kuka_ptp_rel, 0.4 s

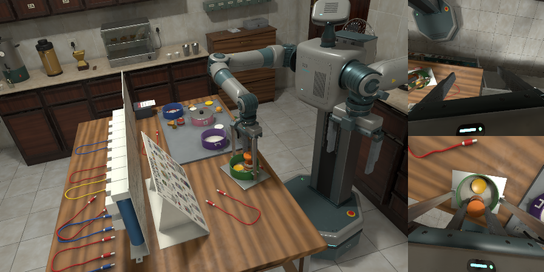R joints 98 8 -102 93 -82 79 84, 567 62 93, 0 0 -100, 1 -100 0, 53. L joints -19 123 22 100 120 -85 21, 506 502 305, 0 0 -100, 0 100 0, 128. Torso joints 689. Base. Camera 1219 963 915, -37 -76 -53, -86 49 -11

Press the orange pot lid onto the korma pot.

R: PTP_REL {A1 -2.26, A2 -0.20, A3 -1.49, A4 -0.25, A5 -2.28, A6 -1.70, A7 0.25}
R: GRIP(43.1)
